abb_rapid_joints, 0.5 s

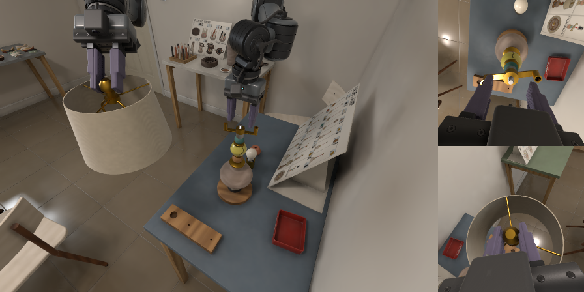R joints 44 0 -19 69 -11 -65 23, 775 -98 1261, 72 9 -69, 14 -99 1, 26. L joints 47 -2 3 45 -61 -94 -145, 631 167 1098, 0 0 -100, 42 91 0, 55. Torso joints 688. Base. Camera 1105 139 1428, -73 -6 -68, -8 100 0
T_ROB_R: MoveAbsJ [44.2,0.0,-18.9,68.7,-10.5,-64.7,22.6], vmax, fine, tool0;
T_ROB_R: g_MoveTo 26.0;
T_ROB_L: MoveAbsJ [46.8,-2.3,3.2,45.3,-60.8,-94.2,-144.9], vmax, fine, tool0;
T_ROB_L: g_MoveTo 55.1;
Set_torso [688.2];
Set_base [0.0,0.0,0.0];

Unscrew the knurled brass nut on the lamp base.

T_ROB_R: g_MoveTo 15.0;
T_ROB_L: MoveAbsJ [46.9,0.1,-3.8,40.9,-55.6,-86.2,-146.8], vmax, fine, tool0;
T_ROB_L: g_MoveTo 46.1;
Set_base [0.0,0.2,0.0];
